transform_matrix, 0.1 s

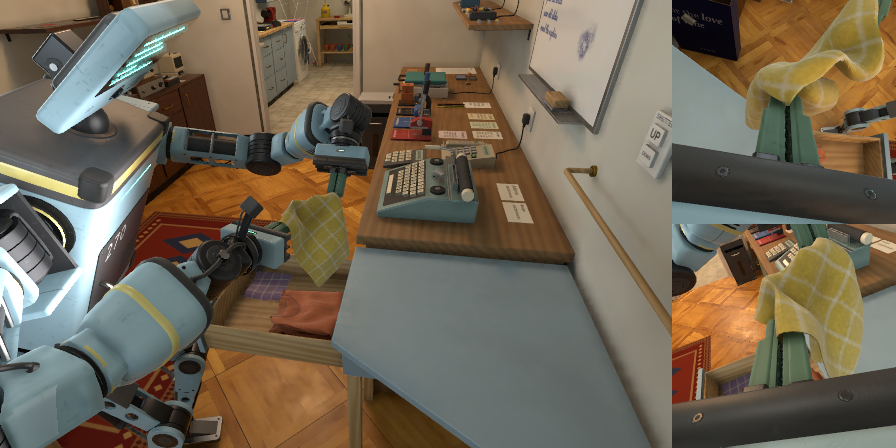R 469 -100 1057, 46 86 -21, 88 -48 -2, 2. L 564 -28 1060, -25 -72 -65, -94 33 0, 2. Base. Camera 546 -725 1459, 3 84 -55, 100 -5 -4
right matrix: 0.120 0.879 0.462 0.469 0.177 -0.477 0.861 -0.100 0.977 -0.022 -0.213 1.057; gripper: 0.002
left matrix: -0.213 -0.945 -0.248 0.564 -0.617 0.327 -0.716 -0.028 0.758 0.001 -0.652 1.060; gripper: 0.002
base: 0.000 0.000 0.000

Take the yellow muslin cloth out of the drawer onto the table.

right matrix: 0.139 0.857 0.496 0.470 0.281 -0.514 0.810 -0.105 0.950 0.027 -0.312 1.067
left matrix: -0.191 -0.956 -0.223 0.566 -0.617 0.294 -0.730 -0.026 0.763 -0.002 -0.646 1.055; gripper: 0.000
